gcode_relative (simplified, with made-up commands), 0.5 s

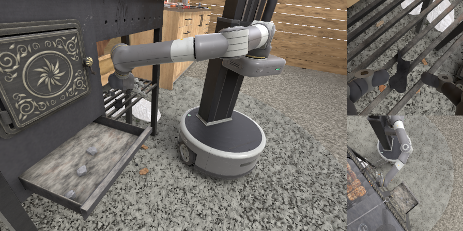R -99 -675 46, -57 2 -82, 4 100 0, 52, tips 0 -39 162, 30 124 157, 0 36 164, -30 124 157. Camera 739 -823 470, -73 41 -54, 43 90 10

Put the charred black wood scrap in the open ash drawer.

G91 G1 X-16.3 Y-8.1 Z-36.0 A0.0 B0.0 C0.5 S52.8
